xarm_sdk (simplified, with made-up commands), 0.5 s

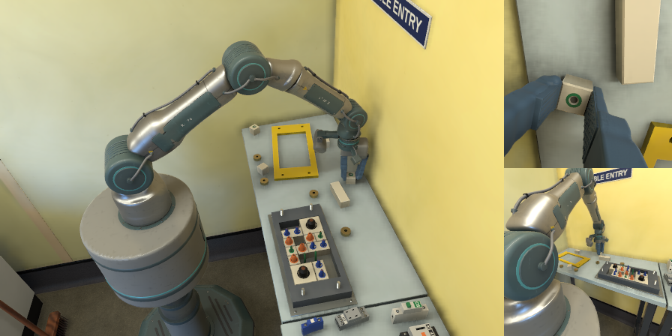R 677 -125 31, 0 0 -100, -82 58 0, 29. Base. Camera 40 -889 973, 27 69 -67, 89 -45 -11
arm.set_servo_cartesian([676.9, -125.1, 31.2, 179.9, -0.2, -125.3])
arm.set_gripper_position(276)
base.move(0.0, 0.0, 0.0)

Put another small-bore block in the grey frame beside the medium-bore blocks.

arm.set_servo_cartesian([631.1, -154.9, 101.1, 180.1, -0.1, -138.2])
arm.set_gripper_position(11)
base.move(0.2, 0.1, 0.0)
